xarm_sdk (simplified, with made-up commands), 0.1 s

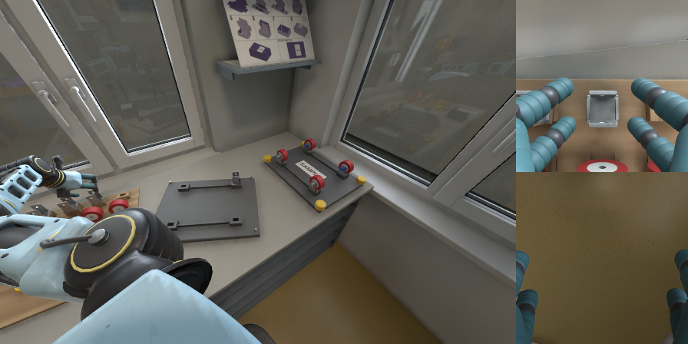R 172 -337 570, 1 0 -100, 99 16 1, 112, tips 19 -66 131, 19 66 131, -19 66 131, -19 -66 131. L -24 870 773, 21 52 -83, 93 -36 1, 45, tips 19 31 131, 19 -30 131, -19 -31 131, -19 31 131. Base. Head 44 41. Camera 110 60 1260, 54 53 -65, 70 -72 0
right.set_servo_cartesian([172.1, -337.2, 570.1, 179.6, 0.1, 99.1])
right.set_gripper_position(850)
right.move_thumb(18.6, -65.9, 131.1)
right.move_index(18.6, 65.7, 131.2)
right.move_middle(-18.6, 65.7, 131.2)
right.move_ring(-18.6, -65.8, 131.2)
left.set_servo_cartesian([-23.6, 869.5, 773.5, 179.6, -34.0, 69.1])
left.set_gripper_position(341)
left.move_thumb(18.9, 30.6, 131.0)
left.move_index(18.6, -30.4, 131.1)
left.move_middle(-18.6, -30.7, 131.0)
left.move_ring(-18.6, 30.8, 131.1)
base.move(0.0, 0.0, 0.0)
head.move(44.1, 40.8)

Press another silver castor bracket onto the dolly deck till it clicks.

right.set_servo_cartesian([172.1, -337.4, 570.0, 179.7, 0.0, 99.1])
right.move_thumb(18.6, -65.8, 131.2)
right.move_ring(-18.6, -65.7, 131.2)
left.set_servo_cartesian([-23.1, 869.8, 773.7, 179.7, -34.1, 69.2])
left.set_gripper_position(343)
left.move_thumb(18.9, 30.2, 130.8)
left.move_index(18.6, -30.7, 131.2)
left.move_middle(-18.6, -31.1, 131.0)
left.move_ring(-18.6, 30.6, 131.2)
base.move(0.0, 0.1, 0.0)
head.move(43.9, 40.9)
